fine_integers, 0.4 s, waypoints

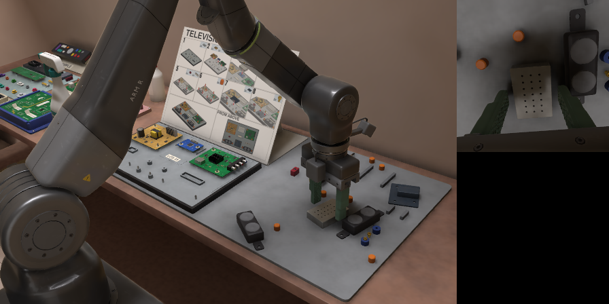R 547 -171 739, 0 0 -100, -24 -97 0, 59. Base. Camera -167 -620 1355, 61 61 -50, 68 -73 -7
54704,-17133,73883,31177,-3792,-30,5923,0,0,0

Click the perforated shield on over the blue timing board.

54699,-17131,72772,31181,-3792,-7,5923,-5,7,0
